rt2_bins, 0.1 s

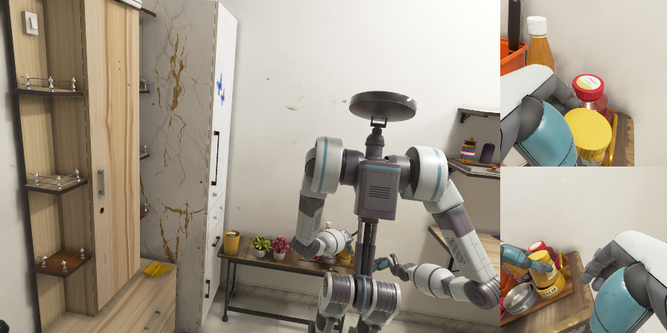R 504 -212 641, 38 73 -57, 89 -46 1, 73, tips 21 11 153, 29 105 155, 6 104 154. L 733 -97 613, 33 -48 -81, -85 -52 -3, 60, tips 21 -15 153, 30 -93 155, 6 -98 155. Base. Camera -1273 315 1629, 96 13 -26, 16 -98 8

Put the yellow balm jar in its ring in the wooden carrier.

0 128 128 128 128 128 128 99 128 128 128 128 128 128 128 128 128 127 130 124 122 124 128 158 128 128 128 128 128 128 128 128 128 128 128 128
